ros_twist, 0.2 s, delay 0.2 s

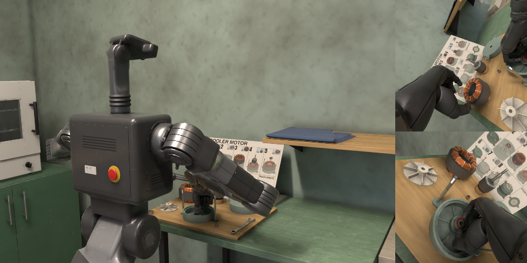R 405 -2 33, -2 1 -100, 94 34 -2, 15, tips 17 25 107, 17 67 108, 6 45 63, -10 43 56, -22 42 51. L 456 184 181, 42 -4 -91, -67 66 -34, 29, tips 15 -16 124, 15 -77 125, 6 -44 74, -10 -40 66, -21 -39 60. Base. Camera -832 -853 595, 82 56 -15, 56 -83 -2

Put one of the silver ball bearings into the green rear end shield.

right_twist: {linear: {x: 0.000, y: 0.000, z: -0.002}, angular: {x: 0.00, y: 0.00, z: 0.00}}
right_gripper: {position: 0.000}
right_thumb: {thumb_x: 0.000, thumb_y: 0.000, thumb_z: 0.000}
right_index: {index_x: 0.000, index_y: 0.000, index_z: 0.000}
right_middle: {middle_x: 0.000, middle_y: 0.000, middle_z: 0.000}
right_ring: {ring_x: 0.000, ring_y: 0.000, ring_z: 0.000}
right_little: {little_x: 0.000, little_y: 0.000, little_z: 0.000}
left_twist: {linear: {x: 0.000, y: 0.000, z: 0.000}, angular: {x: 0.00, y: 0.00, z: 0.00}}
left_gripper: {position: 0.030}
left_thumb: {thumb_x: 0.000, thumb_y: 0.000, thumb_z: 0.000}
left_index: {index_x: 0.000, index_y: 0.000, index_z: 0.000}
left_middle: {middle_x: 0.000, middle_y: 0.000, middle_z: 0.000}
left_ring: {ring_x: 0.000, ring_y: 0.000, ring_z: 0.000}
left_little: {little_x: 0.000, little_y: 0.000, little_z: 0.000}
cmd_vel: {linear: {x: 0.000, y: 0.000}, angular: {z: 0.00}}
